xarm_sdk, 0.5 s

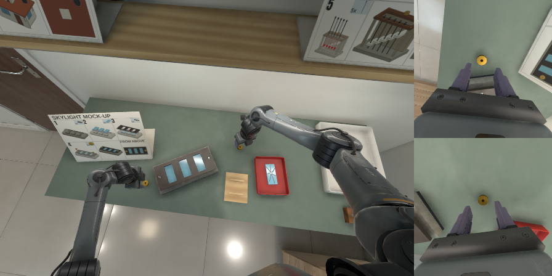R 480 -327 76, 2 0 -100, -3 -100 0, 52. L 475 229 88, 4 0 -100, 95 -30 4, 52. Base. Camera 215 -21 975, 37 -14 -92, -36 -93 0
right.set_servo_cartesian([480.2, -326.6, 76.1, -179.9, -1.1, -1.6])
right.set_gripper_position(470)
left.set_servo_cartesian([475.2, 229.1, 88.2, 178.0, -0.5, 72.7])
left.set_gripper_position(466)
base.move(0.0, 0.0, 0.0)

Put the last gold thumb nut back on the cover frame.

right.set_servo_cartesian([479.6, -326.5, 59.4, -180.2, -0.2, -1.6])
left.set_servo_cartesian([475.2, 228.4, 59.2, 180.1, -0.1, 82.5])
base.move(0.0, -0.1, 0.0)
